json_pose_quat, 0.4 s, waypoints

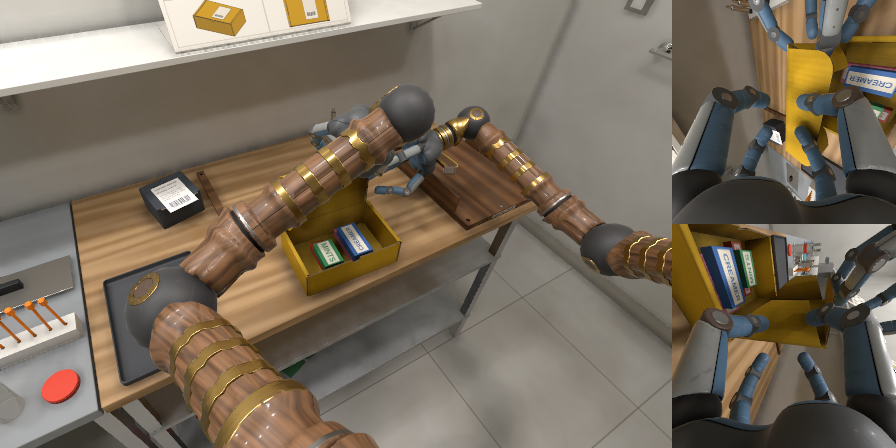R 762 -149 1023, 10 96 -28, 76 11 64, 68, tips 0 -43 178, 54 0 178, 0 45 178, -47 -1 178. L 746 -42 1117, 69 -3 -72, -54 -69 -49, 58, tips 0 38 177, 40 0 179, 0 -40 178, -38 0 178. Base. Camera 164 308 1607, 60 -36 -72, -49 -87 3
{"right": {"position": [0.762, -0.149, 1.023], "rotation": [0.219, -0.364, -0.712, -0.559], "gripper": 0.068, "thumb": [0.000, -0.043, 0.178], "index": [0.054, 0.000, 0.178], "middle": [0.000, 0.045, 0.178], "ring": [-0.047, -0.001, 0.178]}, "left": {"position": [0.746, -0.042, 1.117], "rotation": [0.135, -0.849, 0.373, -0.349], "gripper": 0.058, "thumb": [0.000, 0.038, 0.177], "index": [0.040, 0.000, 0.179], "middle": [0.000, -0.040, 0.178], "ring": [-0.038, 0.000, 0.178]}, "base": [0.000, 0.000, 0.000]}

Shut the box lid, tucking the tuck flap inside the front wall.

{"right": {"position": [0.753, -0.204, 1.022], "rotation": [0.219, -0.361, -0.739, -0.525], "gripper": 0.075, "thumb": [0.000, -0.048, 0.179], "index": [0.050, 0.000, 0.179], "middle": [0.000, 0.047, 0.179], "ring": [-0.047, 0.000, 0.179]}, "left": {"position": [0.747, -0.043, 1.116], "rotation": [0.136, -0.849, 0.373, -0.349], "gripper": 0.068, "thumb": [0.000, 0.046, 0.181], "index": [0.042, 0.000, 0.179], "middle": [0.000, -0.042, 0.179], "ring": [-0.043, 0.000, 0.179]}}
